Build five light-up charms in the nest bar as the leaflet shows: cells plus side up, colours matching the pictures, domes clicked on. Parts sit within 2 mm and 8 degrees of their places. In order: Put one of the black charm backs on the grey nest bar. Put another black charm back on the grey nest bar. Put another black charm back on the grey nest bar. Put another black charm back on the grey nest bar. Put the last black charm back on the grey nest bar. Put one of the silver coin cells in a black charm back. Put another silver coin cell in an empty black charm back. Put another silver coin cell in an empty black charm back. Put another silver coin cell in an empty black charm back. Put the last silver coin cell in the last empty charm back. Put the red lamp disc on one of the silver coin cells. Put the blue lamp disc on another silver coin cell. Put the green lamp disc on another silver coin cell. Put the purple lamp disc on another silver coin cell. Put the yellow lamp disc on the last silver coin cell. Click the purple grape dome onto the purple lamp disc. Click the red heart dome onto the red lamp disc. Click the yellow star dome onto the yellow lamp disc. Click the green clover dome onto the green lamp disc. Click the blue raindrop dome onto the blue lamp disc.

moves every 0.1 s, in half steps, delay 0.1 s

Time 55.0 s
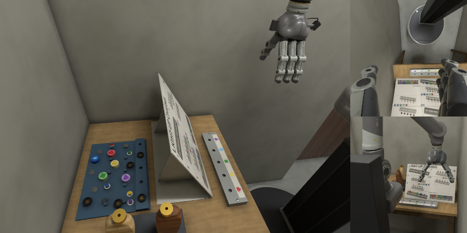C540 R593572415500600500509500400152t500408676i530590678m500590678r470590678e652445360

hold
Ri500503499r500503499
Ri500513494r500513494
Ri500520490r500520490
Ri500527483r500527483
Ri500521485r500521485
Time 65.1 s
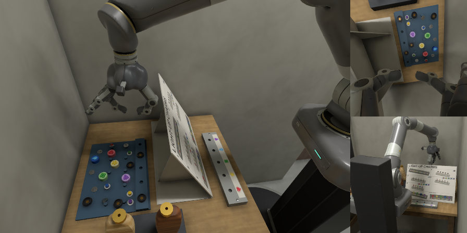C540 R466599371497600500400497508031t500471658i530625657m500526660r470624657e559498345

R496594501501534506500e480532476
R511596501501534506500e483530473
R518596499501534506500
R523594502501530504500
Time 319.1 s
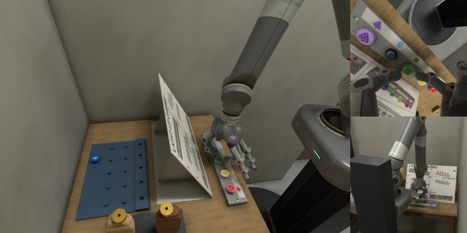C540 R547643364498599487578493438031t500472657i530620661m500525660r470618662e582483380

R470440505500502500500i500504497r500505497
R462428505r500502498
R453418503499502502500
R447412503499504502500
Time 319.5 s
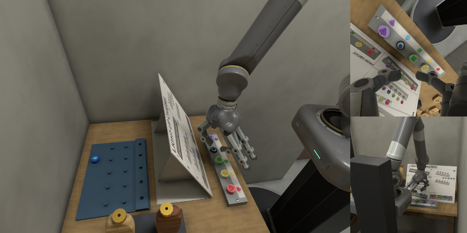C540 R538626365497599487577494437032t500471657i530625657m500526660r470624657e595475375

R445412504
R443414502498502500500
R438416499499502502500
R435418498499504502500
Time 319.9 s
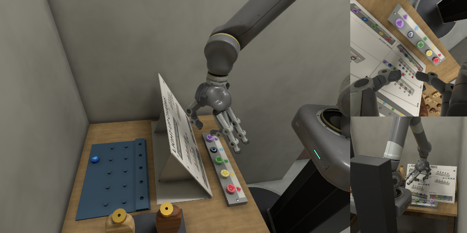C540 R526607366495599487576495435032t500471657i530625657m500526660r470624657e602472370

R431420497499504502500
R427424496499502502500
R422430495499502502500
R416438494499504502500
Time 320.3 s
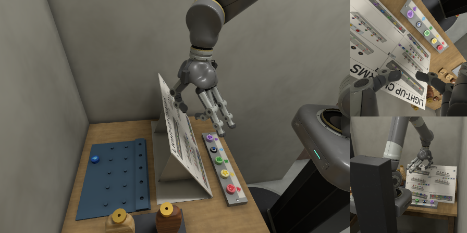C540 R512591365493599486575495433032t500471657i530625657m500526660r470624657e602472370

R410448494499504502500
R403458493499504502500
R399474492499504504500
R397490493
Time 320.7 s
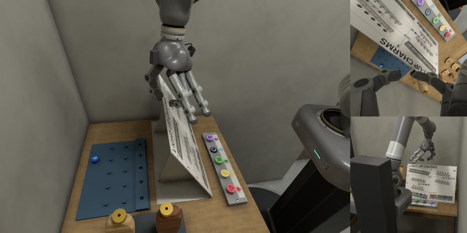C540 R489580364491599485572496431032t500471657i530625657m500526660r470624657e588478374

R395506493501504504500
R398522495499504504500
R404538497499504504500
R407550501
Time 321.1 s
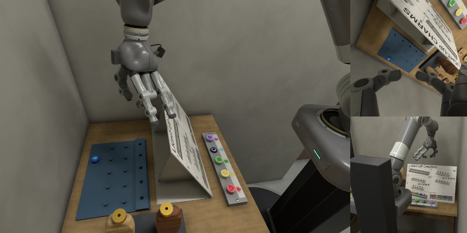C540 R469583363490598485571496429032t500471657i530625657m500526660r470624657e574487376

R413560499500502506500
R419568500500504506500
R426574502500504506500
R431580503500504506500
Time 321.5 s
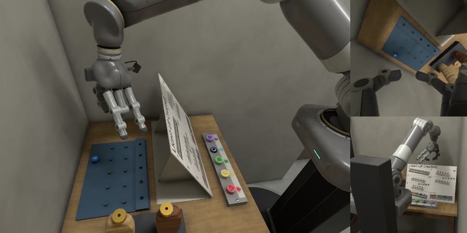C540 R450596363488598485569497428032t500471657i530625657m500526660r470624657e556503377

R437586504
R443590502501502504500
R447594503501504506500
R452596504
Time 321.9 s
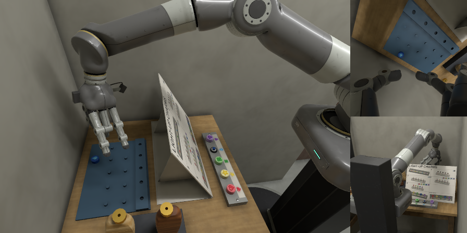C540 R437615364486598485567498426032t500471657i530625657m500526660r470624657e544523375

R458592506499502504500
R464588505499502504500
R474574504
R484560502
